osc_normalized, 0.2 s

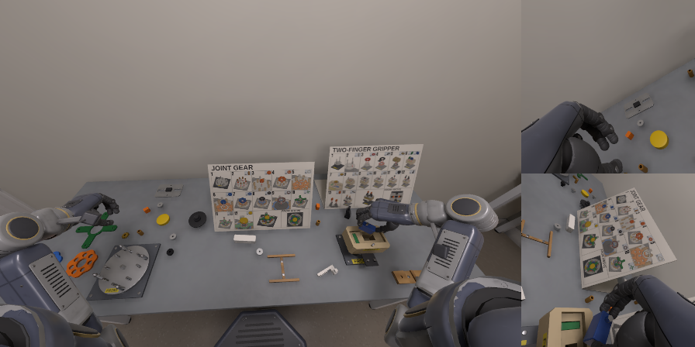R 375 -381 188, 14 0 -99, 55 83 8, 36, tips 15 20 124, 24 71 126, 6 70 125, -10 43 56, -22 41 51. L 411 441 253, 17 3 -98, -97 -17 -17, 18, tips 15 -30 124, 24 -64 125, 6 -63 126, -10 -40 66, -21 -39 59. Base. Head -3 46. Camera 113 -4 726, 69 -3 -72, -5 -100 0

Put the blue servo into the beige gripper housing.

[-0.027, -0.072, 0.021, -0.001, -0.028, 0.349, 0.56, 0.000, 0.000, 0.000, 0.000, 0.000, 0.000, 0.000, 0.000, 0.000, 0.000, 0.000, 0.000, 0.000, 0.000, 0.000, 0.000, 0.000, 0.000, 0.000, 0.000, 0.000, 0.62, 0.000, 0.000, 0.000, 0.000, 0.000, 0.000, 0.000, 0.000, 0.000, 0.000, 0.000, 0.000, 0.000, 0.000, 0.000, 0.000, 0.000, 0.000, 0.000, 0.000]
